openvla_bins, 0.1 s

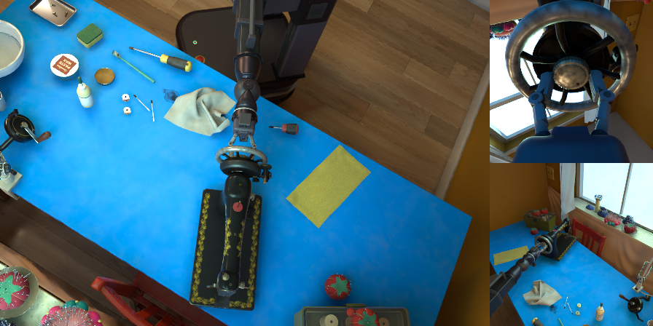R -9 -18 1169, -7 92 -39, 99 10 4, 41. Camera 1250, 14 -38 -92

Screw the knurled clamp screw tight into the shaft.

128 128 128 125 159 115 109
